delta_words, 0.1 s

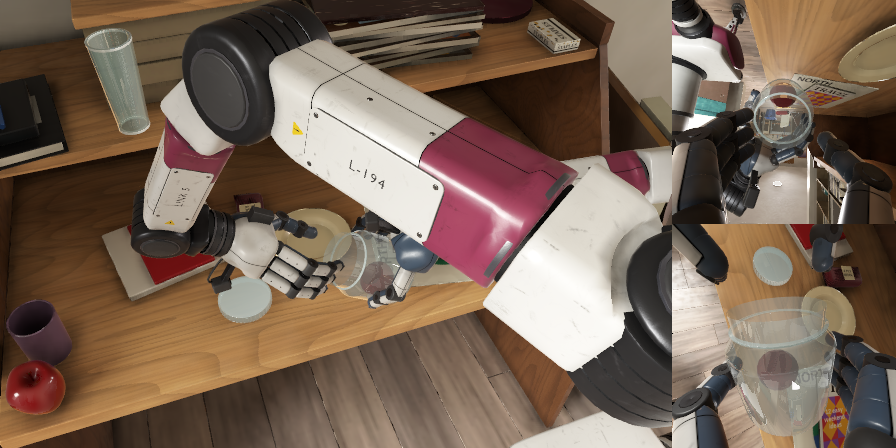R 52 693 603, -53 80 26, -4 -34 94, 94, tips 0 -58 145, 23 54 146, 0 54 146, -23 54 147. L -34 644 579, 80 54 25, -30 0 95, 72, tips 0 48 145, 23 -42 147, 0 -42 147, -23 -41 147. Camera 1477, -1 71 71, 100 1 0

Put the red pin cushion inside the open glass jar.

R left 7 down 1 near 3 tipnear 3 tipleft 9 close 14t500543495i500480499m500480499r500480500 L left 19 up 18 near 6 tipnear 2 tipleft 6 close 3t500497500i500499500m500499500r500498500
